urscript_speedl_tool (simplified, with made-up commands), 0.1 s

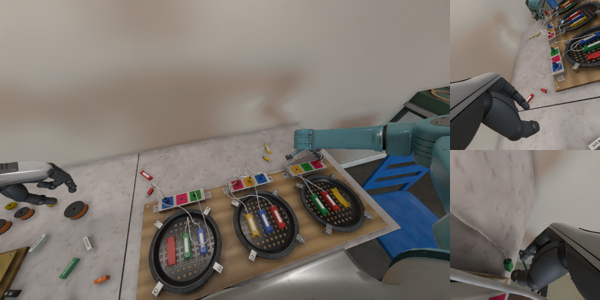R 422 501 442, 71 68 -16, 22 0 98, 11, tips 15 28 124, 15 65 125, 6 44 74. L -413 355 170, 0 100 0, -69 0 -72, 14, tips 15 -26 124, 15 -67 126, 6 -44 74. Base. Head -16 48. Camera 524, 0 74 67, 100 0 0

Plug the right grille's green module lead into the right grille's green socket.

right: speedl(in_tool([0.036, 0.010, 0.045, -0.09, 0.09, -0.11]), a=5)
right: rq_move(226)
right: set_thumb([0.000, 0.000, 0.000])
right: set_index([0.000, 0.000, 0.000])
right: set_middle([0.000, 0.000, 0.000])
left: speedl(in_tool([0.000, 0.000, 0.000, 0.00, 0.00, 0.00]), a=5)
left: rq_move(220)
left: set_thumb([0.000, 0.000, 0.000])
left: set_index([0.000, 0.000, 0.000])
left: set_middle([0.000, 0.000, 0.000])
set_base([0.000, 0.000, 0.00])
set_head([0.00, 0.00])
